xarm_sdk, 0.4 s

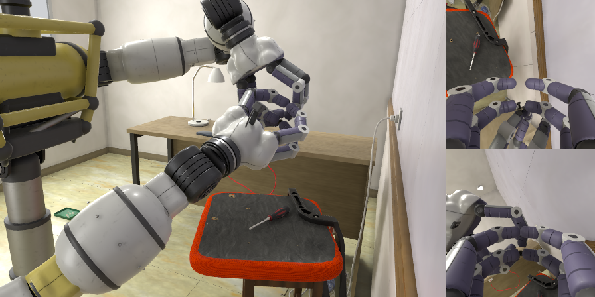R 767 136 1122, 38 89 24, 84 -22 -50, 0, tips 29 -12 210, 29 11 210, -29 15 211, -29 -16 211. L 763 191 1094, 53 12 -84, 84 -21 50, 19, tips 29 22 211, 29 -22 210, -29 -22 210, -29 22 210. Camera 888 -740 1274, -30 91 -28, 95 32 1
right.set_servo_cartesian([767.5, 135.5, 1122.3, -64.1, -56.4, -45.2])
right.set_gripper_position(0)
right.move_thumb(29.5, -12.4, 210.1)
right.move_index(29.5, 10.5, 210.2)
right.move_middle(-29.5, 15.4, 211.4)
right.move_ring(-29.5, -15.7, 211.2)
left.set_servo_cartesian([763.1, 190.6, 1094.0, 149.3, -12.2, 83.4])
left.set_gripper_position(79)
left.move_thumb(29.5, 22.2, 210.5)
left.move_index(29.5, -22.1, 210.1)
left.move_middle(-29.5, -22.1, 210.4)
left.move_ring(-29.5, 22.5, 210.3)

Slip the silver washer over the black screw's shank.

right.set_servo_cartesian([763.6, 135.0, 1124.5, -63.5, -55.7, -45.3])
right.move_thumb(29.5, -12.0, 210.1)
right.move_index(29.5, 8.9, 209.3)
right.move_middle(-29.5, 11.5, 209.6)
right.move_ring(-29.5, -11.1, 209.6)
left.set_servo_cartesian([763.7, 201.6, 1096.0, 148.8, -9.6, 81.1])
left.set_gripper_position(80)
left.move_thumb(29.5, 22.1, 210.7)
left.move_index(29.5, -21.7, 210.1)
left.move_middle(-29.5, -22.0, 210.6)
left.move_ring(-29.5, 22.2, 210.5)
